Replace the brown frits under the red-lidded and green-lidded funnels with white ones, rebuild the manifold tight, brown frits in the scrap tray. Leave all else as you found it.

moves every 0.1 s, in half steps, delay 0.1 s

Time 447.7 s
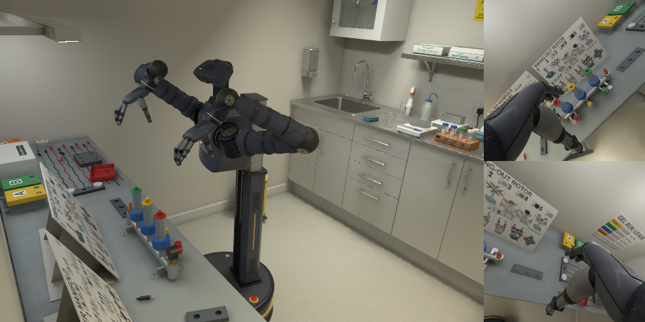C522 R398608610500600500408500461096t515488623i521606624m504606625r487607622l472604602e389579692 L466617542500600500592500538096t515512623i521394624m504394625r487393622l472396602e559604562

hold
B500500502
B500500506
B500500513
B500500521
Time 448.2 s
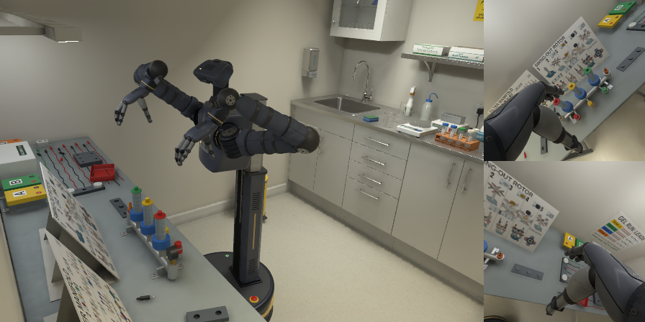C522 R399608609500600500408500460096t515488623i521606624m504606625r487607622l472604602e389579692 L467617542500600500592500539096t515512623i521394624m504394625r487393622l472396602e559604562

L503500500 B500500528
B500500534
B500500539
B500500545
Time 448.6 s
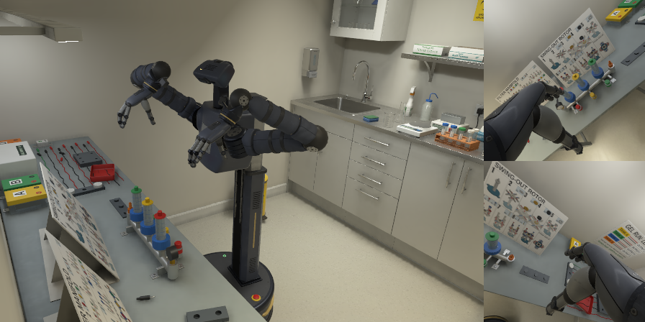C522 R404608601500600500412500452096t515488623i521606624m504606625r487607622l472604602e388579684 L479617540500600500588500547096t515512623i521394624m504394625r487393622l472396602e568604568

R501500498 B500500551
B500500556
L503500500 B500500561
B500500566
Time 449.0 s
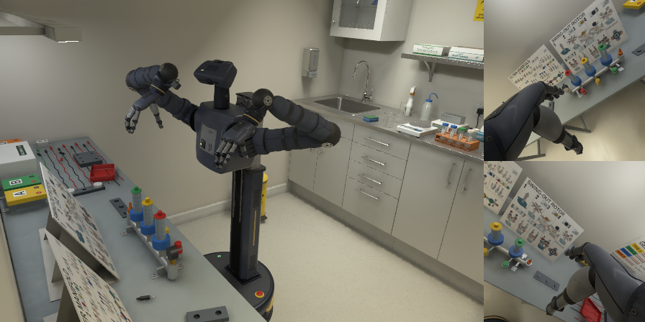C522 R416608588500600500421500439096t515488623i521606624m504606625r487607622l472604602e387579668 L499617540500600500579500561096t515512623i521394624m504394625r487393622l472396602e582604580

B500500570
B500500573
B500500576
R502500501 B500500579
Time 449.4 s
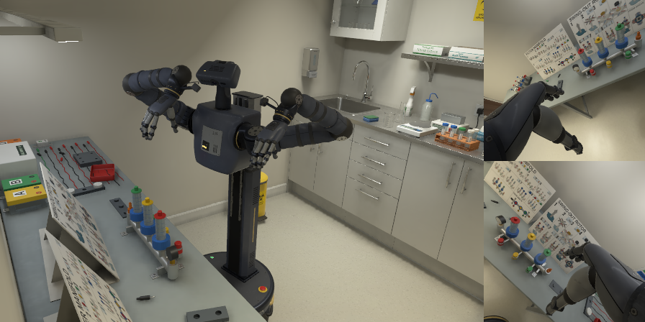C522 R435608574500600500435500424096t515488623i521606624m504606625r487607622l472604602e390579646 L527617544500600500565500576096t515512623i521394624m504394625r487393622l472396602e599604601

B500500582
B500500584
B500500585
B500500585
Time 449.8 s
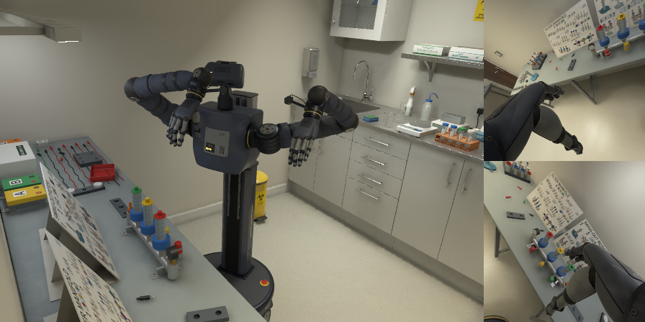C522 R461608564500600500456500410096t515488623i521606624m504606625r487607622l472604602e399579622 L557617557500600500544500590096t515512623i521394624m504394625r487393622l472396602e612604630

B500500585
B500500585
B500500585
B500500583
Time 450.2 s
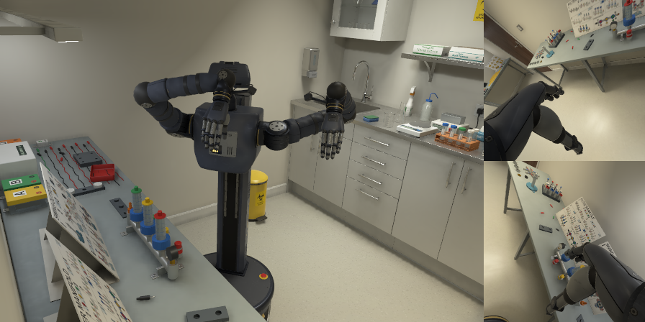C522 R489608559500600500480500402096t515488623i521606624m504606625r487607622l472604602e414579601 L583617577500600500520500598096t515512623i521394624m504394625r487393622l472396602e618604662

B500500581
B500500578
B500500575
B500500572
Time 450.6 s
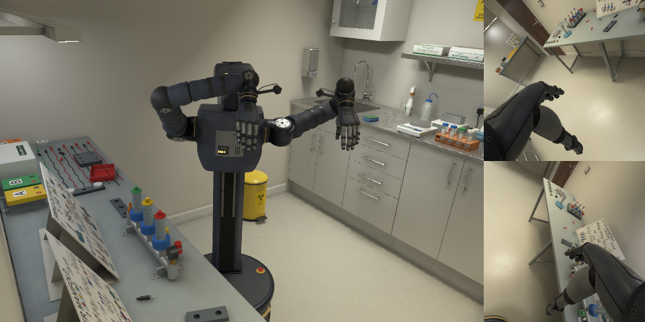C522 R515608562500600500504500400096t515488623i521606624m504606625r487607622l472604602e433579584 L602617602500600500496500600096t515512623i521394624m504394625r487393622l472396602e616604693

B500500568
B500500563
B500500558
B500500553
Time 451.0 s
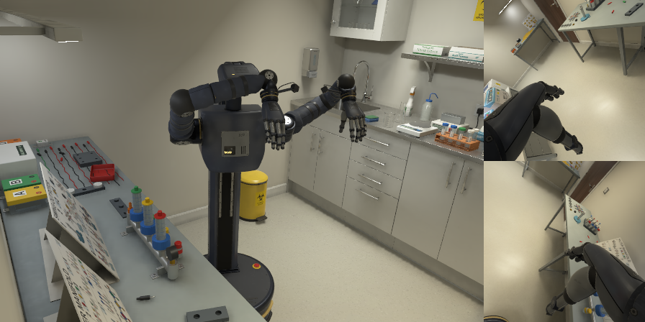C522 R536608569500600500524500403096t515488623i521606624m504606625r487607622l472604602e452579574 L614617626500600500476500597096t515512623i521394624m504394625r487393622l472396602e609605718

B500500548
R498498499 B500500542
B500500536
B500500530
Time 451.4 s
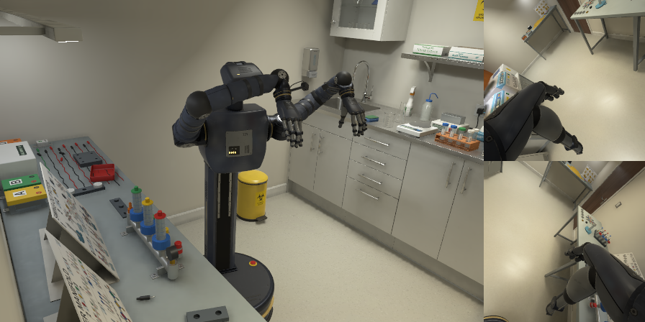C522 R550608576500600500538500407096t515488623i521606624m504606625r487607622l472604602e466579569 L619617643500600500463500593096t515512623i521394624m504394625r487393622l472396602e600605735

B500500524
R498500499 L500500497 B500500517
R497500498 L498500496 B500500510
B501500504
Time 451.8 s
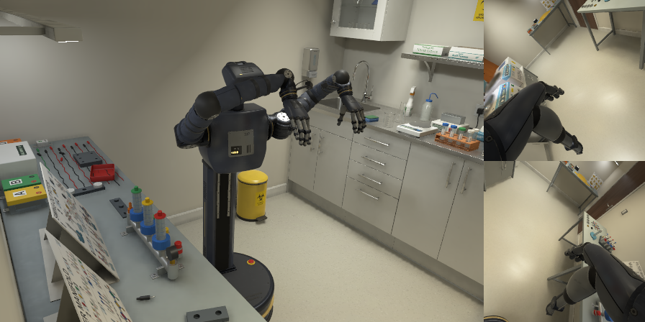C522 R556608580500600500544500410096t515488623i521606624m504606625r487607622l472604602e474579567 L620617652500600500457500590096t515512623i521394624m504394625r487393622l472396602e595604743

B509500500
B524500499
B539500500
B549500500
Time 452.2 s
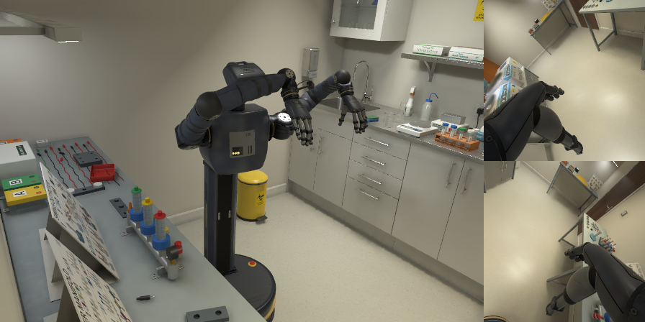C522 R558607576500600499544499410096t515488623i521606624m504606625r487607622l472604602e476579563 L622617647500600499456501590096t515512623i521394624m504394625r487393622l472396602e597604740

B555500500
B557500500
B553500500
B544500500
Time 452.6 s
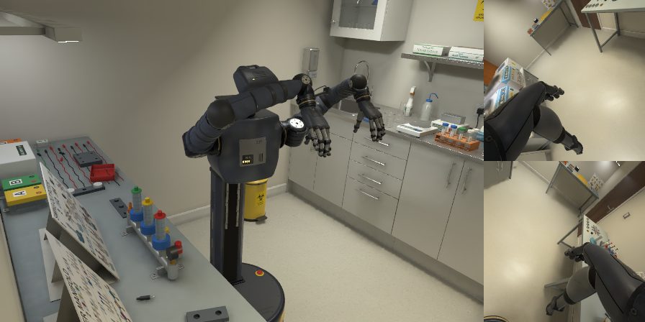C522 R569608553500600500544500410096t515488623i521606624m504606625r487607622l472604602e486579543 L633617624500600500456500590096t515512623i521394624m504394625r487393622l472396602e607604719

B531500500
R497498508 B515500500
L495496509 B503500497
B499500491
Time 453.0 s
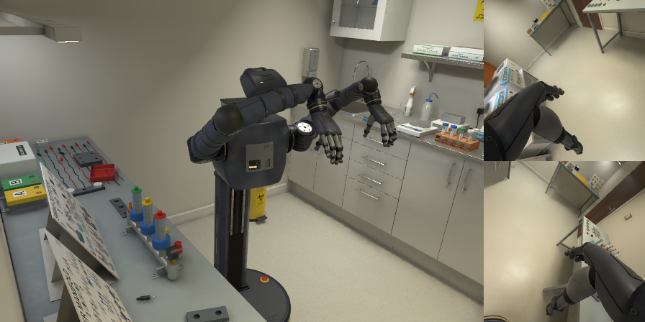C522 R574608542500600501544501410096t515488623i521606624m504606625r487607622l472604602e493579530 L639618613500600501456499590096t515512623i521394624m504394625r487393622l472396602e613604706

B499500481
B500500472
R500504490 B500500463
L499500494 B500500455
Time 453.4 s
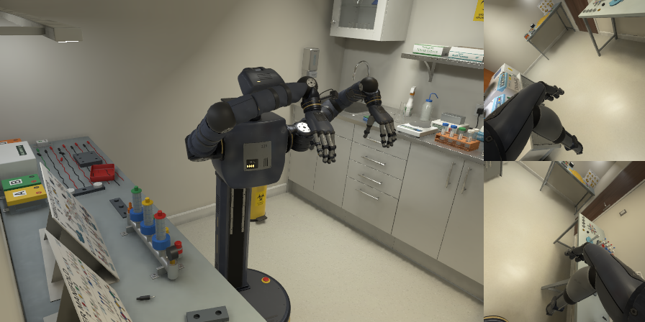C522 R568608540500600500538500408096t515488623i521606624m504606625r487607622l472604602e487579531 L637617607500600500462500592096t515512623i521394624m504394625r487393622l472396602e616604702

B500500448
B500500442
R498498499 L498500499 B500500436
R498500496 B500500430
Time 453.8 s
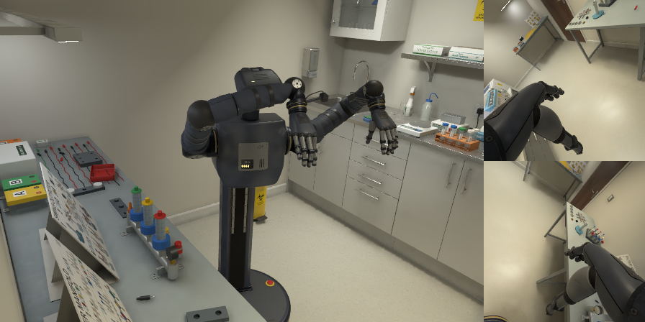C522 R552608532500600500523500403096t515488623i521606624m504606625r487607622l472604602e472579536 L631617587500600500477500597096t515512623i521394624m504394625r487393622l472396602e626604684

B500500425
B500500422
B500500420
B500500419
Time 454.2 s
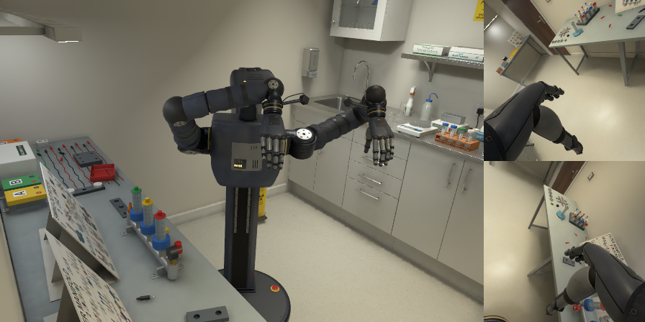C522 R527608524500600500500500400096t515488623i521606624m504606625r487607622l472604602e451579546 L617617560500600500500500600096t515512623i521394624m504394625r487393622l472396602e634604657

B500500418
B500500418
B500500419
B500500421
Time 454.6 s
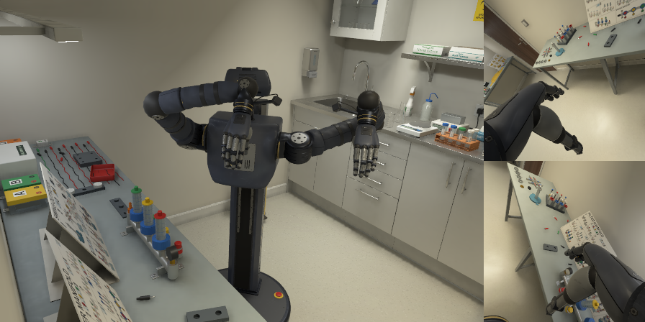C522 R500608523500600500476500403096t515488623i521606624m504606625r487607622l472604602e432579563 L596617536500600500525500597096t515512623i521394624m504394625r487393622l472396602e636604626

B500500425
B500500430
B500500435
B500500441
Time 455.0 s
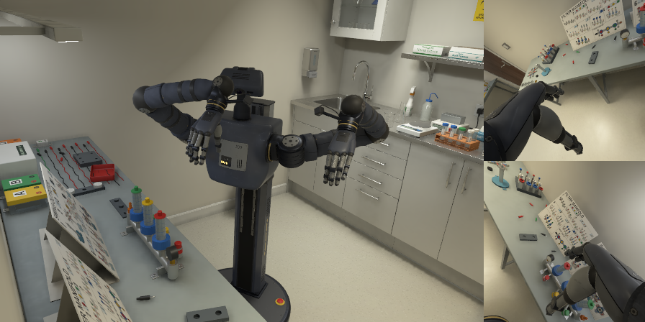C522 R476608527500600500455500411096t515488623i521606624m504606625r487607622l472604602e418579582 L572617519500600500545500589096t515512623i521394624m504394625r487393622l472396602e632604597

B500500448
R502500501 B500500455
B500500463
R503500500 B500500471
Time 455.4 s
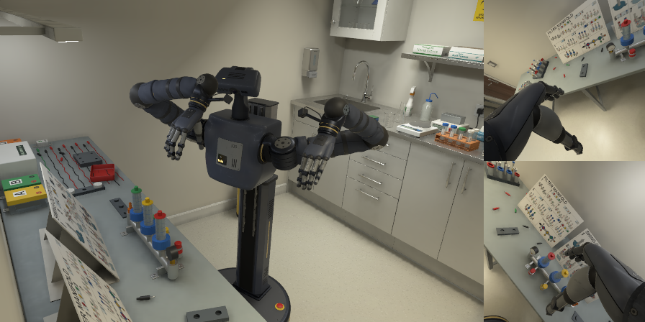C522 R461608534500600500442500419096t515488623i521606624m504606625r487607622l472604602e411579597 L554617511500600500558500581096t515512623i521394624m504394625r487393622l472396602e624604578

L503500500 B500500480
B500500489
L503500502
hold
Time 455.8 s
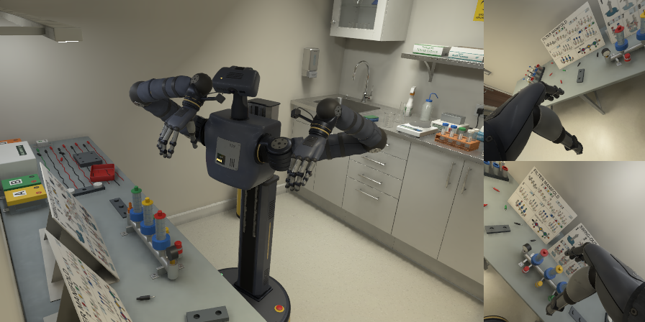C522 R456608536500600500438500422096t515488623i521606624m504606625r487607622l472604602e409579604 L548617508500600500562500578096t515512623i521394624m504394625r487393622l472396602e620604570

hold
hold
R500500500
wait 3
Li499500500m500505500r500501500
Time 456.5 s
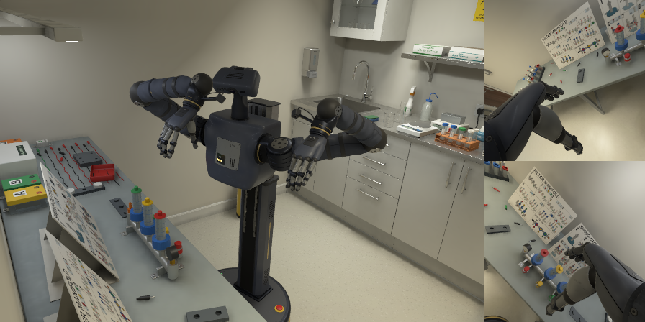C522 R456608536500600500438500422096t515488623i521606624m504606625r487607622l472604602e409579604 L548617509500600500562500578096t515512623i521394624m504394625r487393622l472396602e621604571

Li497500500m500529496r500518501l500505503
Li496500500m501553477r501547490l503533506
Li495500500m502551460r502561461l507560489
Lm502529457r502542450l507555459
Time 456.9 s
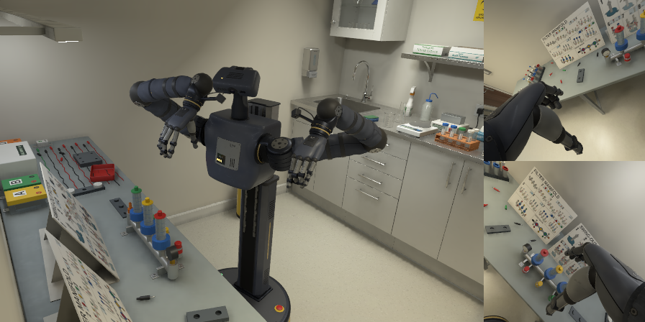C522 R456608536500600500438500422096t515488623i521606624m504606625r487607622l472604602e409579604 L548617509500600500562500578080t515512623i518395624m505439611r488431616l474420609e621604571

Lm501509473r501515460l502526455
Lm500501490r501502482l501504474
Lm500500497l500499491
Lr500500498l501500496
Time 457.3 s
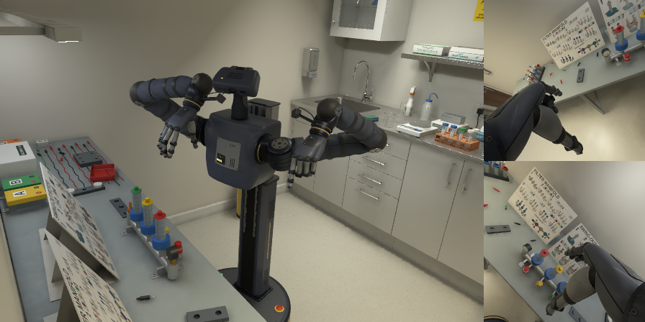C522 R456608536500600500438500422096t515488623i521606624m504606625r487607622l472604602e409579604 L548617509500600500562500578072t515512623i515395624m506456576r490460568l478461563e621604571

Rm500499500
Ri498500500m500485500r500492501l500499501 Lr500500499
Ri496500500m500453485r500462496l502480507
Ri495500500m501446465r502438471l505448498
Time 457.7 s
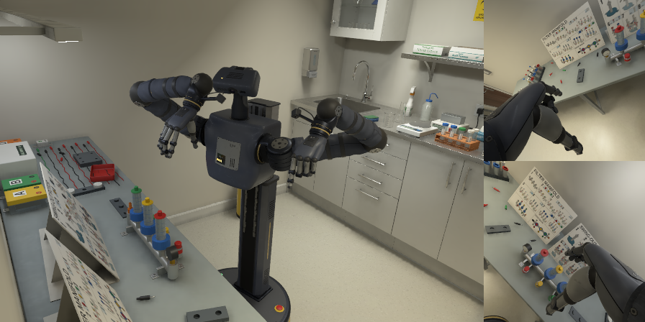C522 R456608536500600500438500422096t515488623i520606624m504595625r487600622l472603603e409579604 L548617509500600500562500578072t515512623i515395624m506456575r490460566l479461560e621604571

Rm502461454r503449450l507439471
Ri498500500m502484466r503477453l505462452
Rl502489465
Rr500500492l500501484
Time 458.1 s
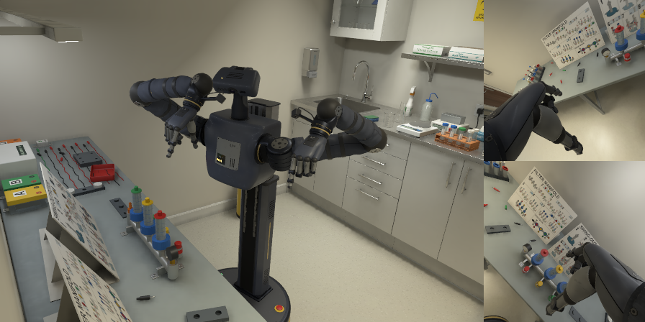C522 R456608536500600500438500422072t515488623i516605624m506544577r490540571l479538569e409579604 L548617509500600500562500578072t515512623i515395624m506456575r490460566l479461560e620604571

hold
Rr500500499
Rl500500499
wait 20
L498500499
L495502493502502504500
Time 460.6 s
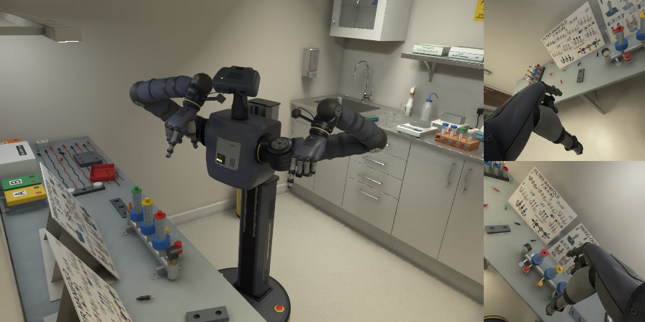C522 R456608536500600500438500422072t515488623i515606624m506543575r490540566l478539560e409579604 L548617509500600500562500578072t515512623i515395624m506456575r490460566l479461560e621604571

L487504484504506511500e500520472
L476506473506510515500e499534450
L465510464508514519500e494542437
L453512460509516520500e485546422
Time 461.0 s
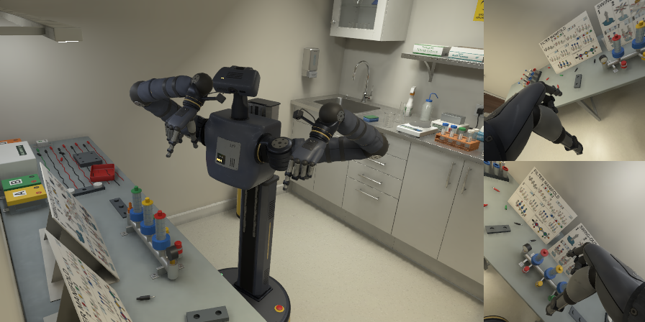C522 R456608536500600500438500422072t515488623i515606624m506543575r490540566l478539560e409579604 L544618505492600504566503575072t515512623i515395624m506456575r490460566l479461560e620608565

L440512457511518522500e476548412
L428512458511522522500e467544410
L419512461511524522500e457542407
L411508468511522519500e447534409
